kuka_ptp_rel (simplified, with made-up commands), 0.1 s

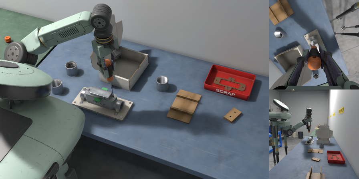R joints -55 113 52 109 53 113 46, 569 -47 238, 0 -1 -100, -90 44 -1, 31. Torso joints 590. Base. Camera -342 -640 1249, 61 32 -72, 43 -90 -5

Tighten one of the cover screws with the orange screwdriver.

PTP_REL {A1 -0.06, A2 -0.30, A3 -0.05, A4 0.14, A5 0.07, A6 0.05, A7 12.32}
GRIP(0.2)
SET_torso({t1 1.2})
